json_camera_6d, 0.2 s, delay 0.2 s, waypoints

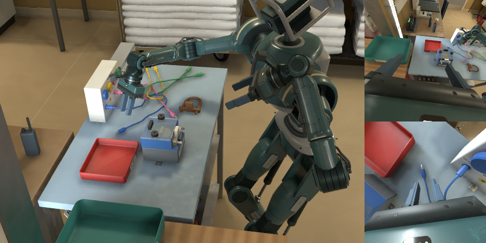R -223 -44 1925, -24 90 35, -65 -42 63, 28. L 149 -75 1410, -82 35 45, 24 -49 84, 110. Base. Camera 1189, -4 -80 -60
{"right": {"position": [-0.223, -0.044, 1.925], "rotation": [-0.716, 0.076, -0.694, -0.654, -0.422, 0.628], "gripper": 0.028}, "left": {"position": [0.149, -0.075, 1.410], "rotation": [-0.512, -0.799, -0.317, 0.244, -0.489, 0.837], "gripper": 0.110}, "base": [0.000, 0.000, 0.000]}

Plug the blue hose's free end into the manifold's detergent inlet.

{"right": {"position": [-0.224, -0.041, 1.926], "rotation": [-0.718, 0.073, -0.692, -0.651, -0.422, 0.631], "gripper": 0.028}, "left": {"position": [0.149, -0.076, 1.410], "rotation": [-0.512, -0.798, -0.317, 0.244, -0.489, 0.837], "gripper": 0.110}, "base": [0.000, 0.000, 0.000]}
